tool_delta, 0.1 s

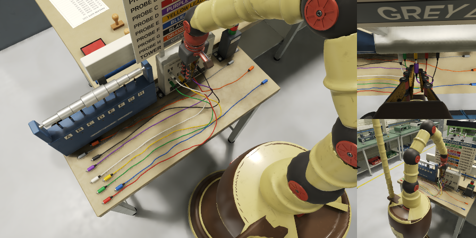R 55 800 539, -3 100 4, 80 0 60, 12. Camera 986, 2 92 40, 100 -2 0

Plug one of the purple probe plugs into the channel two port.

R508496510500501500488
